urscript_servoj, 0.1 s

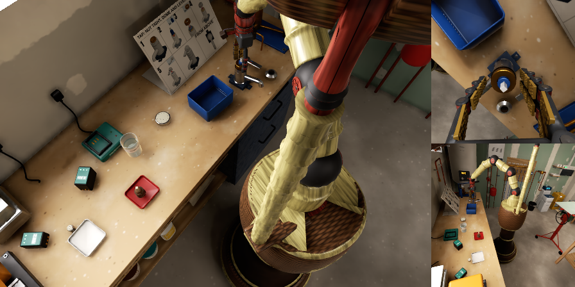R joints 16 27 32 79 1 43 89, 635 -166 1035, -1 1 -100, 96 -27 -1, 68. Torso joints 380. Base. Camera -136 375 2048, 42 -22 -88, -50 -87 -2
servoj([0.2759, 0.4655, 0.5570, 1.3778, 0.0205, 0.7449, 1.5559])
rq_move(124)
set_torso([0.380])
set_base([0.000, 0.000, 0.0000])

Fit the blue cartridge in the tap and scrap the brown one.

servoj([0.2831, 0.4325, 0.5385, 1.3867, 0.0341, 0.7879, 1.5429])
set_base([0.000, 0.000, -0.0002])
